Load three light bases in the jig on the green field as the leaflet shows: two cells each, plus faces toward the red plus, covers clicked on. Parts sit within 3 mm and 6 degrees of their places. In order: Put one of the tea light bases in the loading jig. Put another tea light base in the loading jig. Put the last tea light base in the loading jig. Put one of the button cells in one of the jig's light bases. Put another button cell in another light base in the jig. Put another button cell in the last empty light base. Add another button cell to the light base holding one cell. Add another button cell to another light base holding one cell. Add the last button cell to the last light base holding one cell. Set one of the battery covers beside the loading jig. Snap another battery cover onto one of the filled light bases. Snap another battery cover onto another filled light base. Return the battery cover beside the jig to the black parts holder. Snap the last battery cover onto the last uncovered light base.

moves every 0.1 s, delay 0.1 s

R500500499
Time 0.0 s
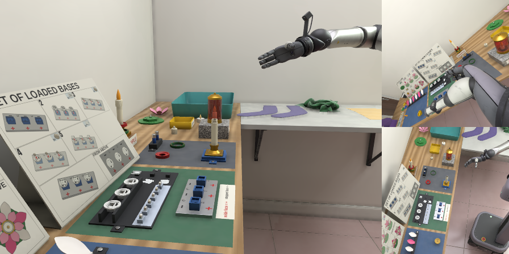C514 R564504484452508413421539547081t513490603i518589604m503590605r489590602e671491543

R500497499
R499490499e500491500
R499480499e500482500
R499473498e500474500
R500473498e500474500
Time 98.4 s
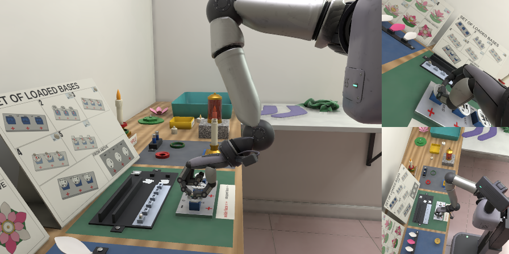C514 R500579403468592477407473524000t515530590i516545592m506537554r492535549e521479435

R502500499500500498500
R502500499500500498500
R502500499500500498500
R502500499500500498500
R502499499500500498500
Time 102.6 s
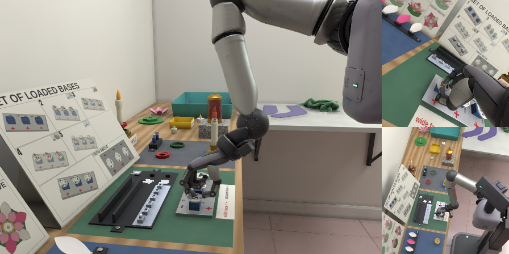C514 R504580402487596474403494525004t514527590i515552592m506536562r492534555e523471435

R500503499
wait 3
Rt500499501
hold
R500500500t500499502
R500498500
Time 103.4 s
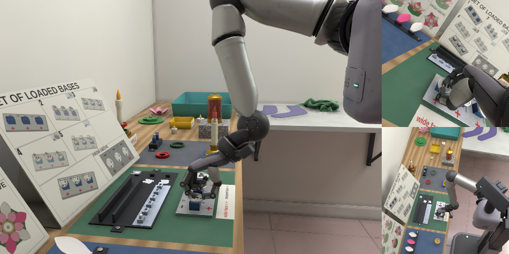C514 R504580402487596474403494525004t515527590i515552592m506536562r492534555e522472435

R499494499t499496502i499503500
R499491499e504491503
R493488496t500498500i500502500e505489502
R484489493t500500499e503489496
R471493489
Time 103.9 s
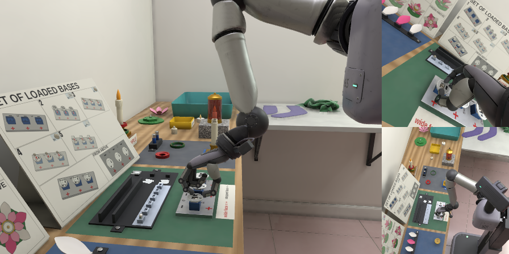C514 R504578402487596474403494524009t514524592i515554592m506536562r492534555e523470436

R459497484
R452501481
R448502480
R452504481
R458506483
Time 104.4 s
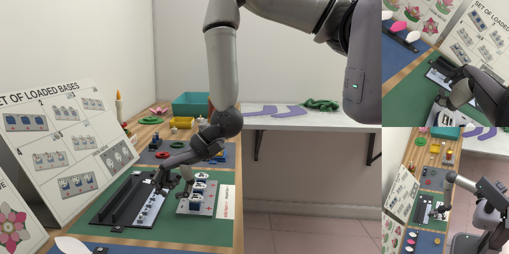C514 R487577396488596475403494525008t514525591i515554592m506536562r492534555e522468429

R470507487
R482508492
R493508496
R498506499
R500504500
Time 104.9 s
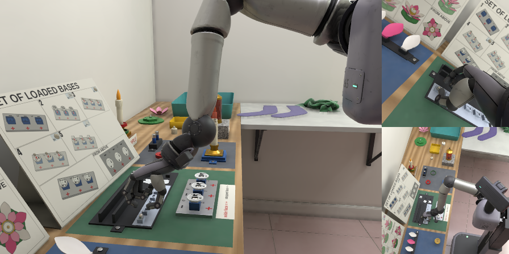C514 R475580391488596474403494524008t514525591i515554592m506536562r492534555e519472422

R500502500
hold
hold
hold
R500501499
R499502500
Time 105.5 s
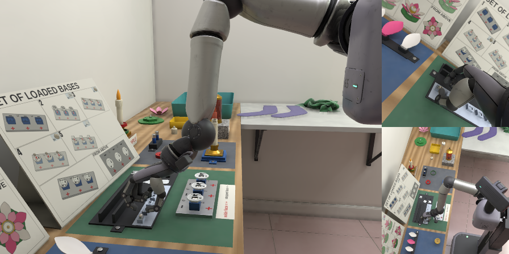C514 R475581391487596474403494525008t514525591i515554592m506536562r492534555e519473422

R498504500
R498505500
R499506500
R500506499
R500505499
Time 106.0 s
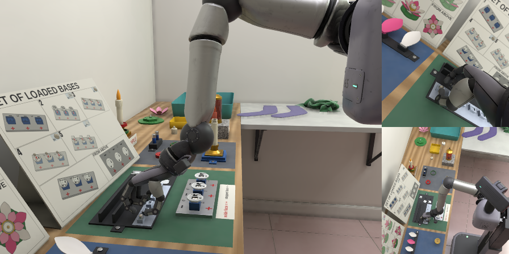C514 R474584391488596474403494524008t514525591i515554592m506536562r492534555e518475422

R500504499
hold
hold
hold
Rt500505500i500495500
hold
